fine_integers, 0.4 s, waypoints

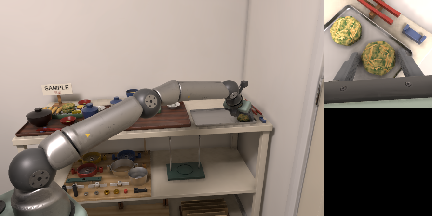R 899 -165 841, 67 2 -74, 2 -100 0, 70. Base. Camera -138 -672 1333, 66 65 -37, 69 -72 -4
89873,-16460,84119,-29260,-373,-11234,7022,0,0,0

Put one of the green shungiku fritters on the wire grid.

89786,-16519,84053,-29245,-366,-11275,6322,-2,-1,11
